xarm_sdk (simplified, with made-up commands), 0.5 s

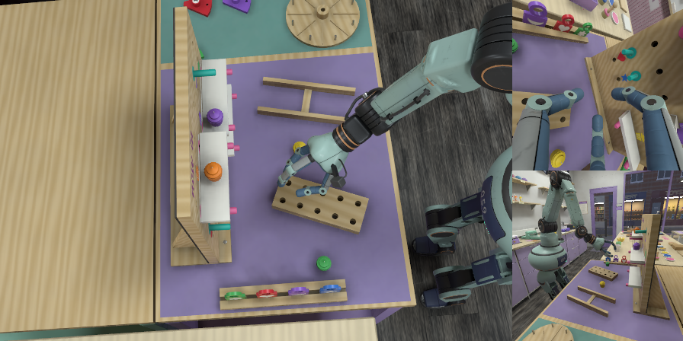R 541 -67 187, 73 32 -60, 63 -66 41, 48, tips 0 -32 146, 28 16 146, -28 16 146. Base. Camera 573 342 1368, 3 -35 -94, -100 6 -6
arm.set_servo_cartesian([540.7, -67.4, 187.4, 145.4, -43.2, 68.8])
arm.set_gripper_position(286)
arm.move_thumb(0.0, -31.8, 146.0)
arm.move_index(27.8, 15.9, 146.4)
arm.move_middle(-27.7, 15.8, 146.2)
base.move(0.0, 0.0, 0.0)

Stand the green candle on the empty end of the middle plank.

arm.set_servo_cartesian([461.5, 15.7, 111.3, 148.6, -41.8, 79.8])
arm.set_gripper_position(287)
arm.move_thumb(0.0, -31.3, 146.0)
arm.move_index(27.0, 15.1, 146.0)
arm.move_middle(-27.7, 15.9, 146.2)
